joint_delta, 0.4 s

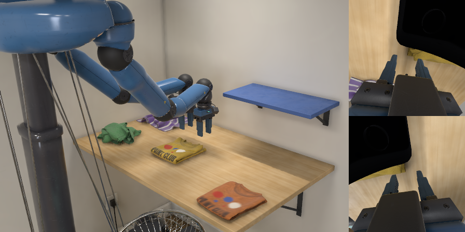R joints -14 37 62 0 -99 -75, 626 -74 93, -1 0 -100, 100 -1 -1, 45. L joints -17 38 60 0 -98 -73, 627 50 94, 0 0 -100, -100 0 0, 45. Torso joints 670. Base. Camera -617 -1297 815, 62 71 -34, 75 -67 -4

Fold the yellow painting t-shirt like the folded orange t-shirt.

R497463523514469505505 L495464523518468508505 B500500500
